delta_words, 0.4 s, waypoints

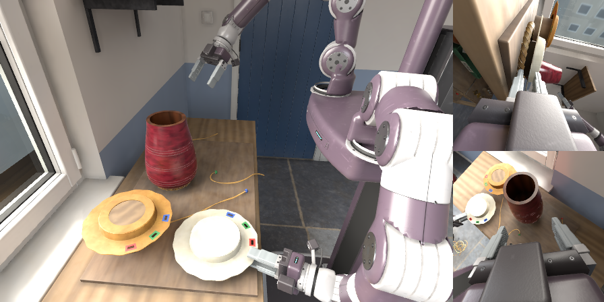R -82 258 883, -48 74 -47, -69 0 72, 94. L 81 575 403, -88 10 46, -9 -99 4, 22. Base. Camera 616, 1 53 85, 100 -2 0

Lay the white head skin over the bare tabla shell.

R near 1 L left 8 down 2 away 4 tipaway 0 B500500500
